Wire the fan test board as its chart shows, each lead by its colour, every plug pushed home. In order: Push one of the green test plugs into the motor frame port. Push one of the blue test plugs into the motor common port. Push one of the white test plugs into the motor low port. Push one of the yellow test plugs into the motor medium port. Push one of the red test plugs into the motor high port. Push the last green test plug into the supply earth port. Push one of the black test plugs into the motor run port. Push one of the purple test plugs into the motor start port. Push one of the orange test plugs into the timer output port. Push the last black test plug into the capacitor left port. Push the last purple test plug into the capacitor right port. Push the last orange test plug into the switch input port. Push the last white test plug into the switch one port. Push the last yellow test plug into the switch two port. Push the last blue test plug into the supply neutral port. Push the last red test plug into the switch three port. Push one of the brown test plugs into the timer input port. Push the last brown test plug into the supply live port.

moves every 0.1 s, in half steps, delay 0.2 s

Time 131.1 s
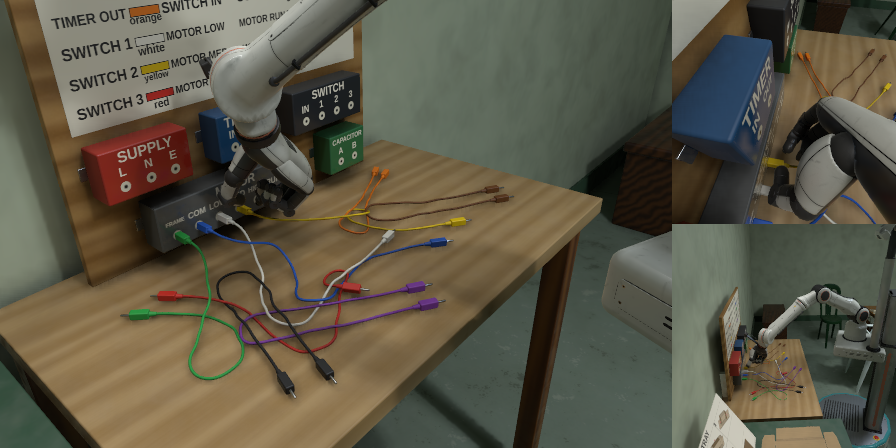C530 R459608461448584517570531564010t524544654i525590657m509561604r486558591l469556581e553491395

Rl501500502
Rr500499501
Rl501499502
hold
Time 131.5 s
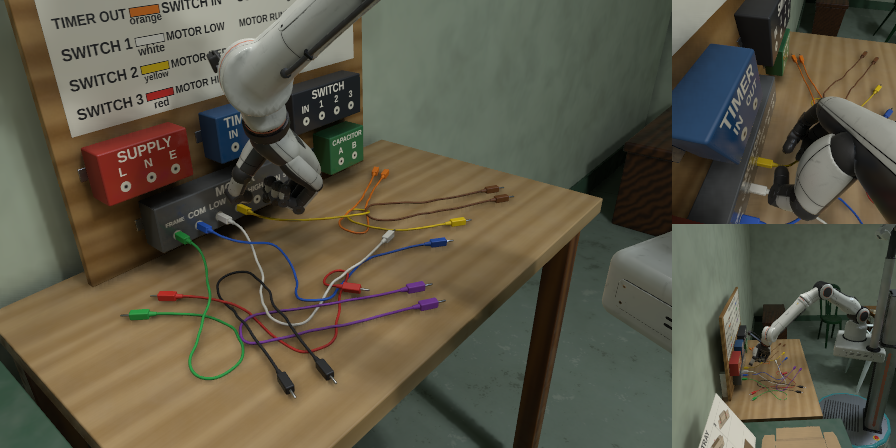C530 R461607459449584517571531564010t524544654i525590657m509561605r486557594l470556583e555489394

hold
R504496499
hold
R504496501
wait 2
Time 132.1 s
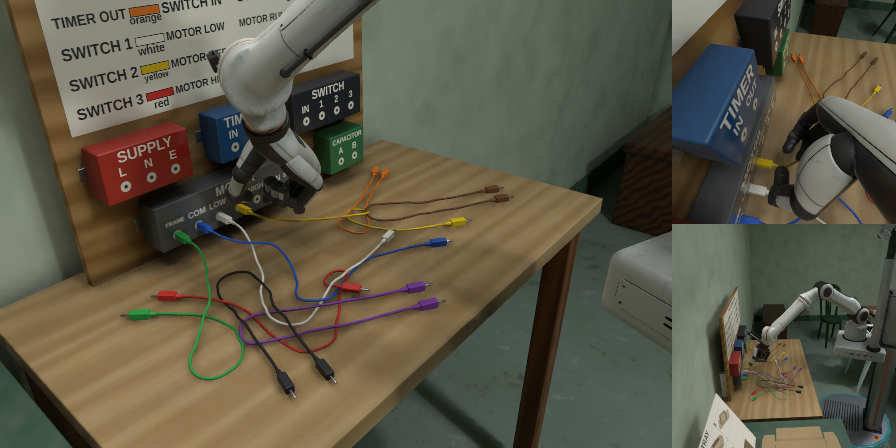C530 R461607459449584516571530564010t524544654i525590657m509561605r486557594l470555585e555488394

hold
R496496482503492499500
R487494464505484498500
R478492448509478499500
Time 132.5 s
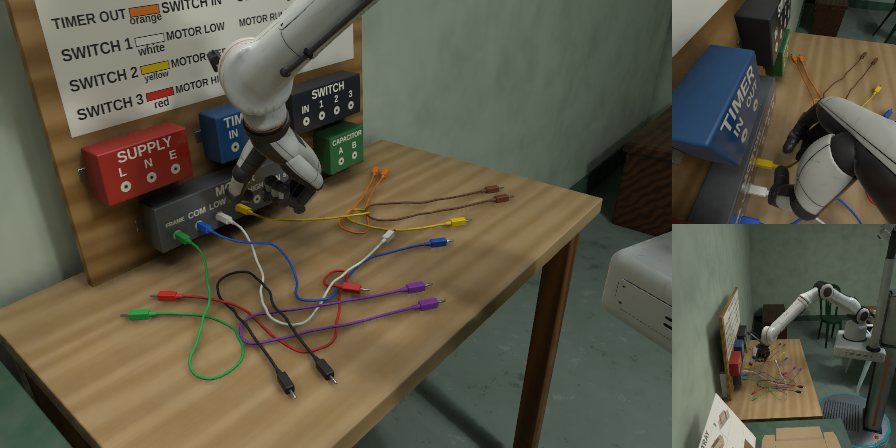C530 R461607458449584516569530566010t524544654i525590657m509561605r486557594l470555585e555488393

R473496438510472497500
R469498430512468496500
R465498424512466496500
R467500425511466498500
